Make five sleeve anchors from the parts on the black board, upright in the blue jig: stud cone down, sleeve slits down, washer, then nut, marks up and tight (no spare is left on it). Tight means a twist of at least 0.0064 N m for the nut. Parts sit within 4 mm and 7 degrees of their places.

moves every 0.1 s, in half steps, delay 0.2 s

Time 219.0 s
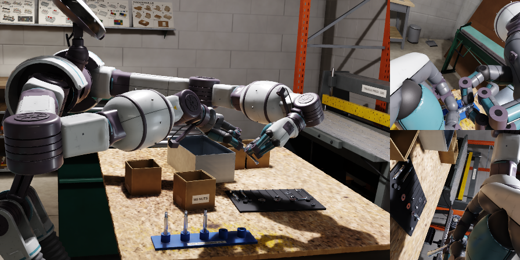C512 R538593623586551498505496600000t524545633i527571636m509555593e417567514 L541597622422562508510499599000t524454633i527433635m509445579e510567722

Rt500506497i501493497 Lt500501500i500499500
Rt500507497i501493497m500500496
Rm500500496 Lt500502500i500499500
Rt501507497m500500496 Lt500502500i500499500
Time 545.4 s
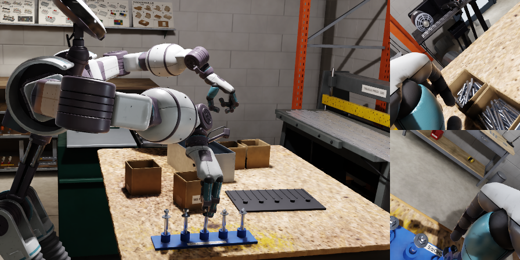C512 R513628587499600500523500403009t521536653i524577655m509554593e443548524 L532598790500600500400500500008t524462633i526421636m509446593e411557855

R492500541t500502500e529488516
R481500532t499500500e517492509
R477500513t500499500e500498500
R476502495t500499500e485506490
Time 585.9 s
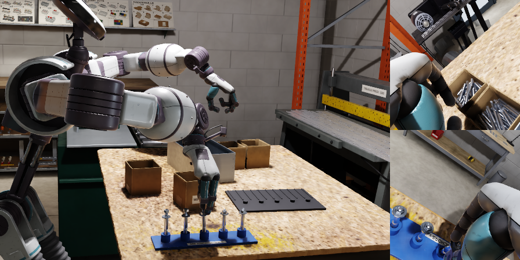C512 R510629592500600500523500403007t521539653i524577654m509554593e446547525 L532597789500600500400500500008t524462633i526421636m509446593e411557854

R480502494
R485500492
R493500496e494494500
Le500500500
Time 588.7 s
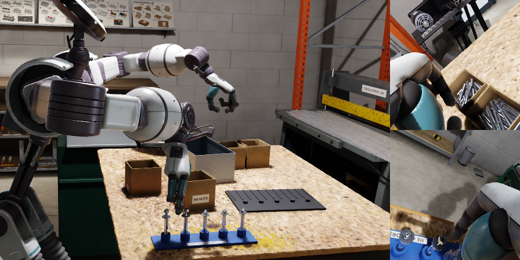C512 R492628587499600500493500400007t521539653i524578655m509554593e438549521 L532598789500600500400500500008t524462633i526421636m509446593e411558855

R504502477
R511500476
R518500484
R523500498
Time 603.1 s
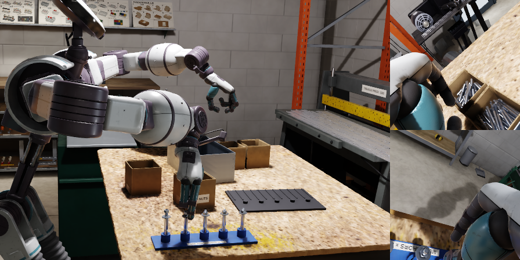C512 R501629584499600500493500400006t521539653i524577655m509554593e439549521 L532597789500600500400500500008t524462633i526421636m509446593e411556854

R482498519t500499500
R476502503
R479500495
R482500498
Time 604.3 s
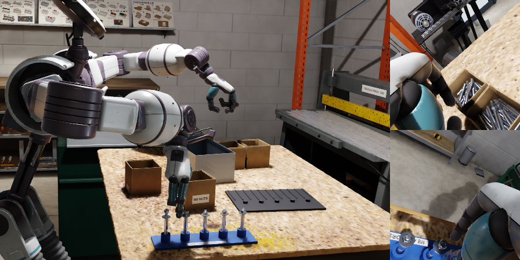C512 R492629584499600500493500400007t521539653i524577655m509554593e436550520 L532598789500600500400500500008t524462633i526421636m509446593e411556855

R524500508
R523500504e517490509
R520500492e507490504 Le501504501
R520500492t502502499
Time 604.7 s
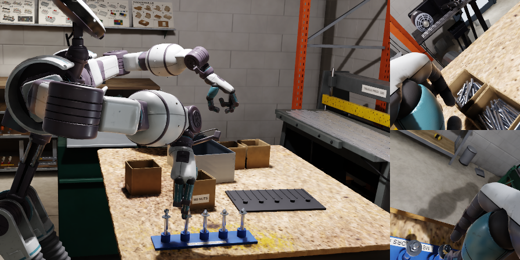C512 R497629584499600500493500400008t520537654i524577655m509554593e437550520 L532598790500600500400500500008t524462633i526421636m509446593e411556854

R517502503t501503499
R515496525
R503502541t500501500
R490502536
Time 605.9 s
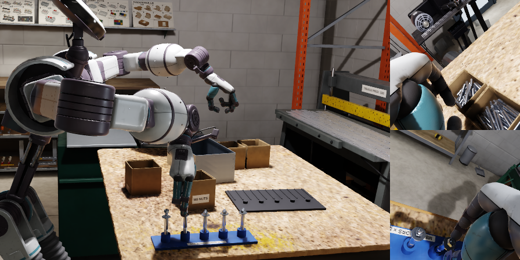C512 R495629590500600500493500400008t522538653i523579655m509554593e442549523 L532597789500600500400500500008t524462633i526421636m509446593e411557854

hold
hold
R500500500
Re499492499
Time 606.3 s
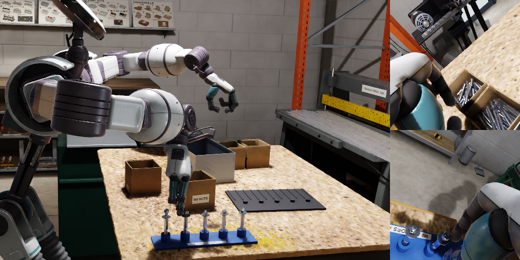C512 R493629589499600500493500400007t522538653i524577655m509554593e441549522 L532597789500600500400500500008t524462633i526421636m509446593e411557854

R499500496
R496500479
R497500462500498500500
R505500465
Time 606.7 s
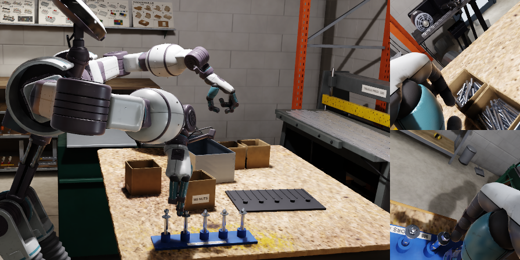C512 R492629588499600500493500400007t522538653i524577655m509554593e439549521 L532598790500600500400500500008t524462633i526421636m509446593e411557855

R516500479
R523500498
R524500508
R523500504t500501500
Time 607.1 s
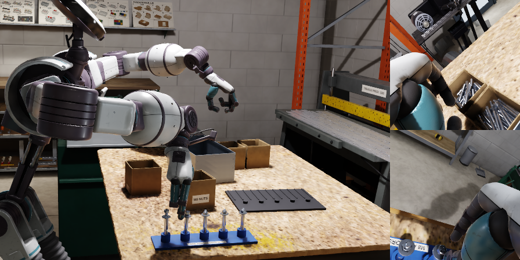C512 R495629583499600501494501400007t521538653i524577655m509554593e435550520 L532597789501600500400501500008t524462633i526421636m509446593e411557854

R521500494
R521502494
R520500503e518486510
R512500524t501503500
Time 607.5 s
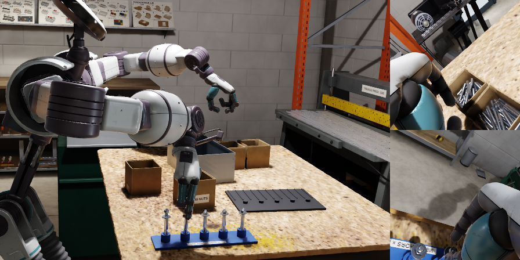C512 R500629583499600500494500400008t521537653i524577655m509554593e438550521 L532598790500600500400500500008t524462633i526421636m509446593e411557855

R503500541t501501500
R489506535
R482496519t500499500
R477498502
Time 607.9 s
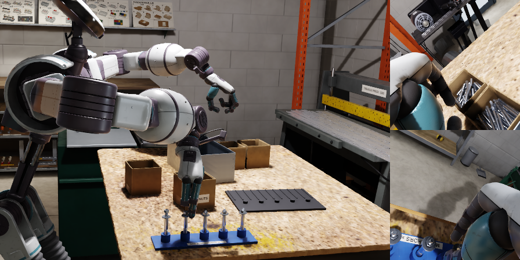C512 R501629588499600500494500400006t522539653i524577655m509554593e443548524 L532598789500600500400500500008t524462633i526421636m509446593e411556854

R479500495
R482502498
R481500506i500499500
R480500505
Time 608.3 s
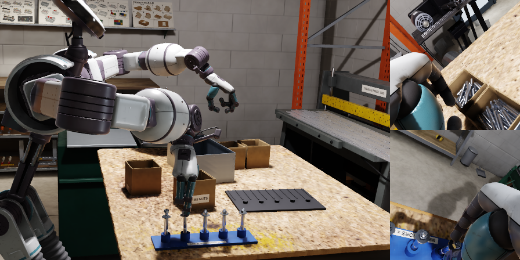C512 R496629589500600500494500400008t522539653i524579655m509554593e442548523 L532597789500600500400500500008t524462633i526421636m509446593e411556854

R480500497i500498499
R485500475i500498499
R491500459
R504502463
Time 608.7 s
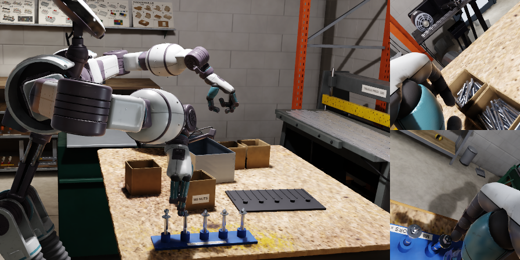C512 R493629588500600500494500400007t522539653i524577654m509554593e438550521 L532598790500600500400500500008t524462633i526421636m509446593e411556854

R518502481
R524500499e515490508
R524500508
R523498504
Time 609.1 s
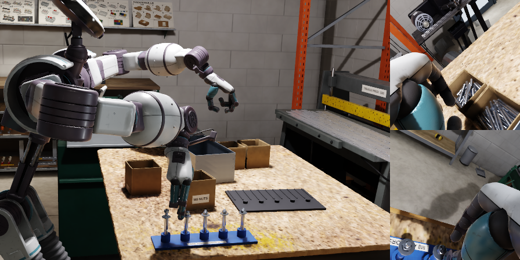C512 R495629583499600501494501400007t521538653i524577654m509554593e435550520 L532597789501600500400501500008t524462633i526421636m509446593e411556854

R523496492
R520500492t502502500
R518502502t501503500
R512502524
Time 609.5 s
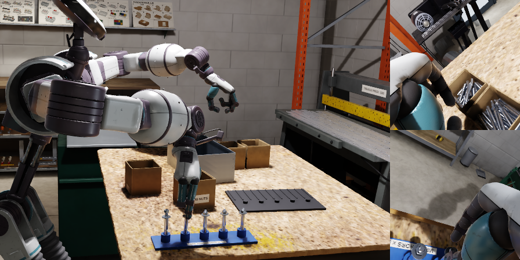C512 R499629583499600500494500400008t521537653i524577654m509554593e438549521 L532597789500600500400500500008t524462633i526421636m509446593e411557855

R503500541t500501500
R492498538
R481500521e510492507
R477500502 Le500500500
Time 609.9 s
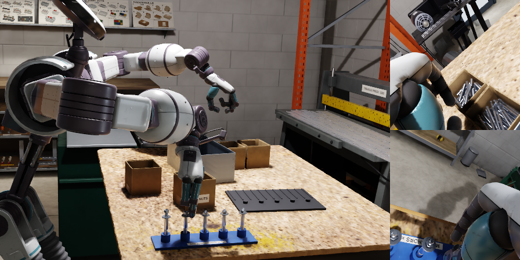C512 R500629589499600500494500400006t522539653i524577654m509554593e444548524 L532598790500600500400500500008t524462633i526421636m509446593e411557854

R480500494
R480504497e492502497
R483496508i500498500
R480498508
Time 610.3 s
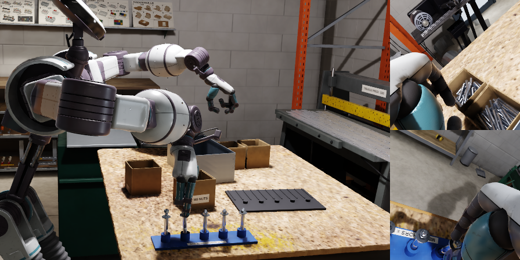C512 R497629589499600500494500400007t522539653i523579655m509554593e443549523 L532598789500600500400500500008t524462633i526421636m509446593e411557854

R479502495
R485500473
R493500457
R505500465
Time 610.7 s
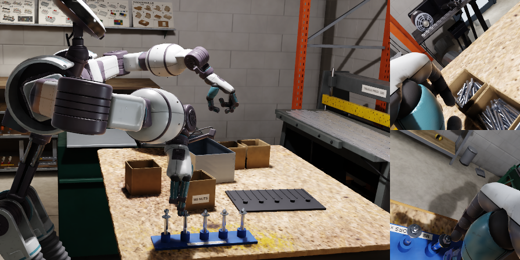C512 R493629588500600500494500400006t522539653i524577655m509554593e438549521 L532598790500600500400500500008t524462633i526421636m509446593e411556855

R516500482
R523500501
R524500508t500499500
R524500502
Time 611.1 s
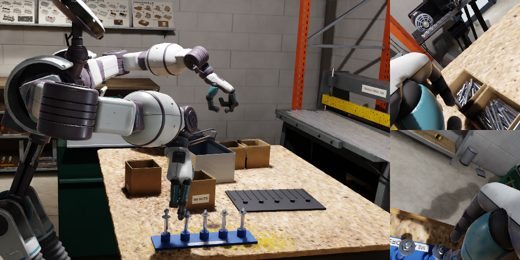C512 R495629583499600501494501400006t521539653i524577655m509554593e435550520 L532597789500600500400500500008t524462633i526421636m509446593e411556854

R522500491
R520500492
R518500505t501503499
R512500527e535486519
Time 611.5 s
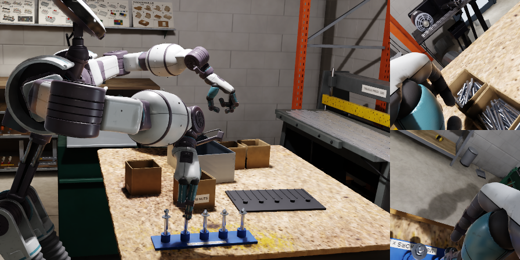C512 R499629583499600500494500400009t522537654i524577655m509554593e438550521 L532598789500600500400500500008t524462633i526421636m509446593e411556854

R503500541e542484521 Le499502499
R492500535
R481502518t499499500
R480494502
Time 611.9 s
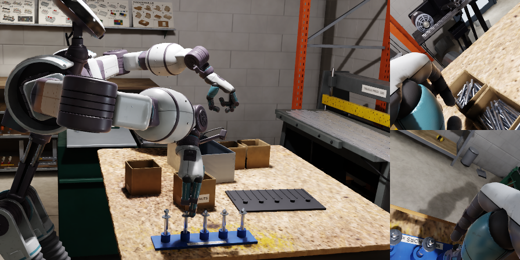C512 R500629589499600500494500400006t522539653i524577655m509554593e445548524 L532599790500600500400500500008t524462633i526421636m509446593e411557854

R478502494
R480502499
R481500506
R483500505
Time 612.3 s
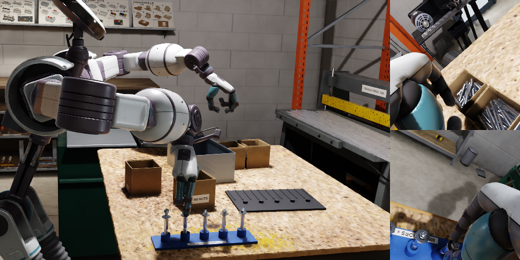C512 R496629589500600500494500400007t521539653i524578655m509554593e443548523 L532597789500600500400500500008t524462633i526421636m509446593e411556854

R483500499
R487500495
hold
hold
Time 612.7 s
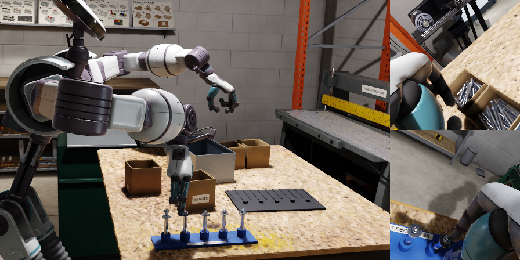C512 R493629589500600500494500400007t521538653i524577655m509554593e440549522 L532598790500600500400500500008t524462633i526421636m509446593e411557855

hold
hold
R500500497
R498500480
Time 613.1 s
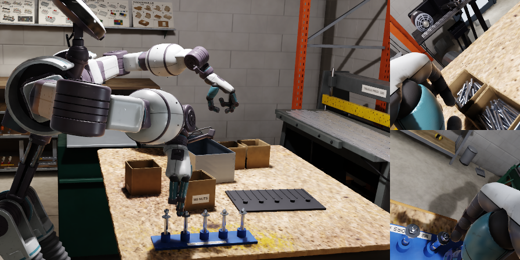C512 R493629589499600500494500400007t521538653i524577655m509554593e440549522 L532598789500600500400500500008t524462633i526421636m509446593e411557854

R497500462
R505500465
R515500481e492496497
R523500498
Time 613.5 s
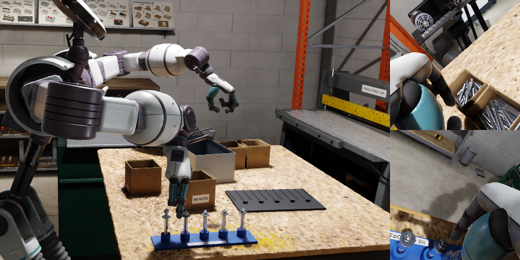C512 R493629583499600501494500400007t521538653i524577655m509554593e434551519 L532597789500600500400500500008t524462633i526421636m509446593e411557854

R524500508
R523500504
R521500494t502501500
R520502492t502502500
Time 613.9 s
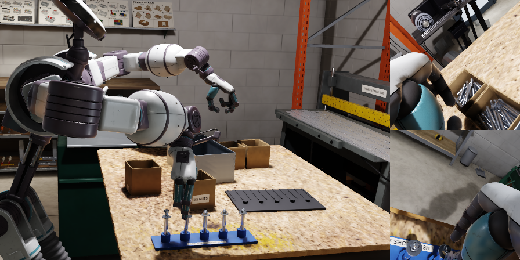C512 R497629584499600500494500400008t520537653i524577655m509554593e437549521 L532598790500600500400500500008t524462633i526421636m509446593e411557855

R518502502t502503500
R512500524
R503500541
R490500536t499500500e528488515
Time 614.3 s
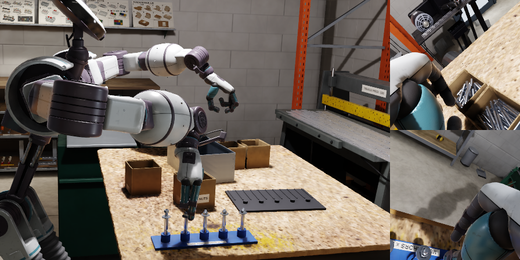C512 R501629584499600500494500400006t522539653i524577655m509554593e441549522 L532597789500600500400500500008t524462633i526421636m509446593e411557854

R481500521
R479498504
R479502495t500499500
R482500498
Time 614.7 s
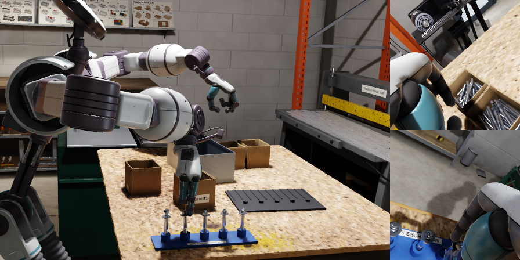C512 R498629590500600500494500400007t521539653i524579655m509554593e444547524 L532598790500600500400500500008t524462633i526421636m509446593e411556854

R483500505
R483500505
R482500495i500497499
R485500475
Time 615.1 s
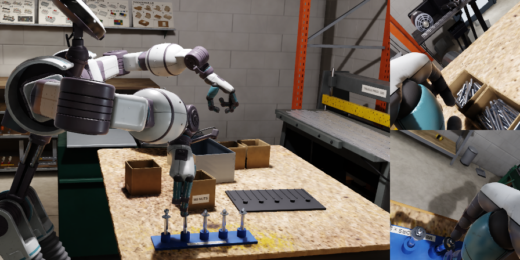C512 R494629590500600500494500400008t521539653i523579655m509554593e442548523 L532598789500600500400500500008t524462633i526421636m509446593e411556854

R491500459i500499500
R504500463i500501500
R516500479
R524500499
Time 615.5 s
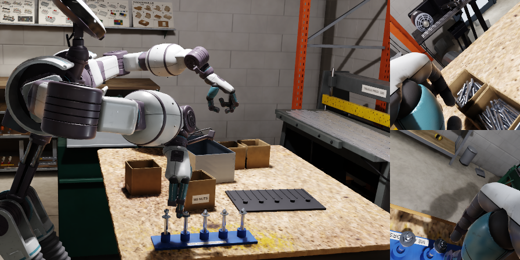C512 R493629583499600501494501400007t521539653i524577655m509554593e434551519 L532597789501600500400500500008t524462633i526421636m509446593e411556854

R525500509e522488509
R523500504e519488512
R520500492
R520498492t502502500
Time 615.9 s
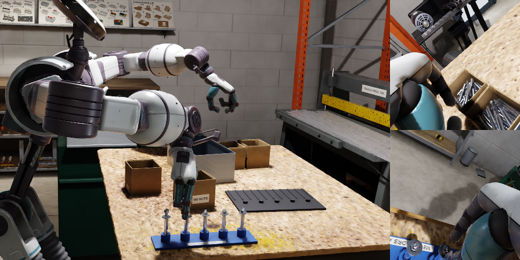C512 R497629584499600500494500400008t520537653i524577654m509554593e437550520 L532598790500600500400500500008t524462633i526421636m509446593e411557854

R517506503t502503500
R513500526
R504498540t500501500
R490498536
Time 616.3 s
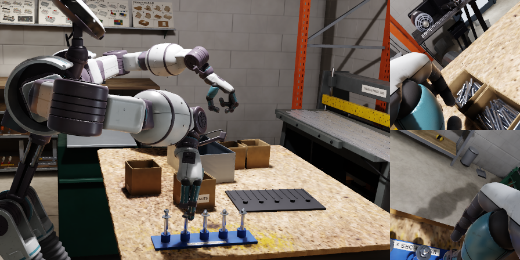C512 R501629585499600501494500400006t522539653i524577654m509554593e441548522 L532597789500600500400500500008t524462633i526421636m509446593e411556854

R481500521t499499500
R477500502
R480500494
R482500498
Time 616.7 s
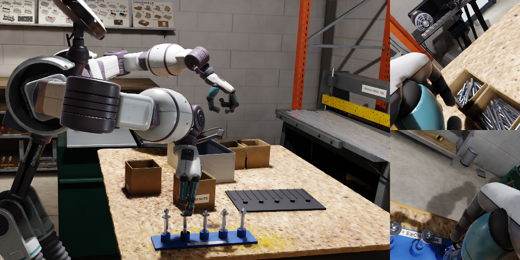C512 R498629590500600500494500400007t522539653i524578655m509554593e444548524 L532598790500600500400500500008t524462633i526421636m509446593e411556854

R481500506i500498500
R480500505e496496501
R482500495i500497500
R485500475
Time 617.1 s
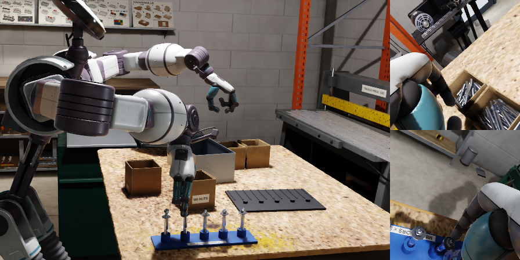C512 R494629590499600500494500400007t521539653i524579655m509554593e442548523 L532598789500600500400500500008t524462633i526421636m509446593e411556854

R491502459
R504500463i500501500
R518500481i500501500
R524500499
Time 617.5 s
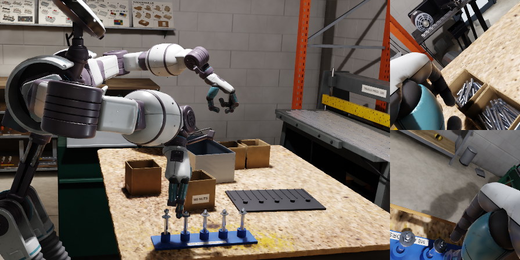C512 R493629583499600501494501400006t521539653i524577655m509554593e434550519 L532597789500600500400500500008t524462633i526421636m509446593e411556854

R524500508
R523500504
R521500494t502501500
R520502492
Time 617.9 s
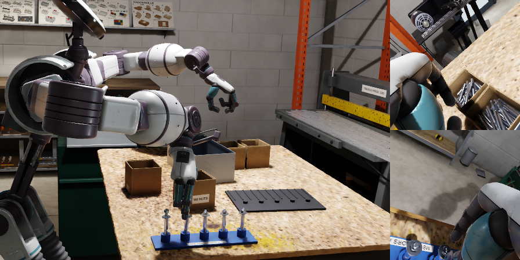C512 R497629584499600500494500400008t520537653i524577655m509554593e437550521 L532598790500600500400500500008t524462633i526421636m509446593e411556854

R518502502
R512500524t501502500e532488517
R504498543e542484521
R492498538e531488518
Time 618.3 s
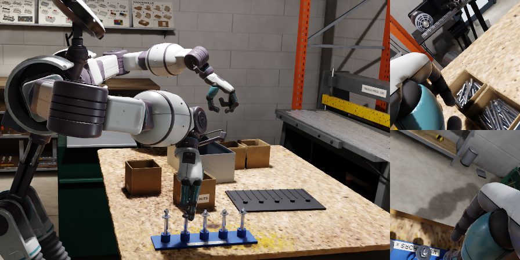C512 R501629585499600501494501400007t522539653i524577655m509554593e441549522 L532597789500600500400500500008t524462633i526421636m509446593e411556854

R481498518t499500500
R479500501
R478506494
R482502498
